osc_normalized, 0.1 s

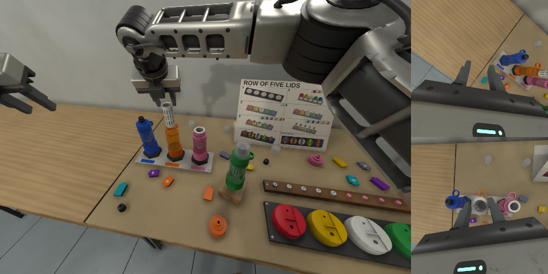R 547 80 1070, 50 0 -87, 0 -100 0, 39. L 459 365 1112, 49 9 -87, 18 -98 0, 39. Base. Head -5 40. Camera 125 -8 1267, 76 -7 -64, -9 -100 0

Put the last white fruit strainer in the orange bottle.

[0.001, 0.005, -0.017, 0.000, 0.000, 0.000, 0.39, 0.000, 0.000, 0.000, 0.000, 0.000, 0.000, 0.30, 0.000, 0.000, 0.000, 0.000, 0.000]
